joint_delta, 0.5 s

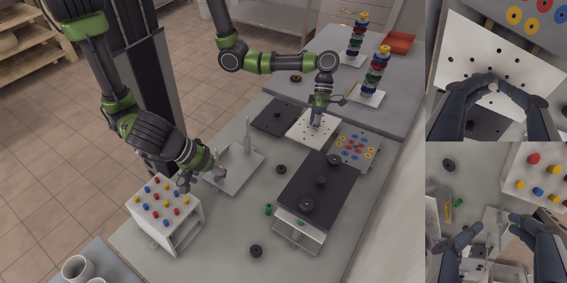R joints 18 -3 130 38 -98 157, 430 -231 217, -7 25 -97, -90 -44 -4, 43, tips 0 -31 145, 12 29 146, -12 29 146. L joints 17 8 91 40 -94 99, 527 285 59, 1 0 -100, 37 -93 0, 5, tips 0 10 142, 12 -11 145, -12 -12 145. Torso joints 670. Base. Camera 750 -504 800, -48 48 -73, 77 64 -9

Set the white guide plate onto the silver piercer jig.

R500500500500500500501t500500500i500500500m500500500 L453507716515356683495t500491497i500510496m500510496 B500500500
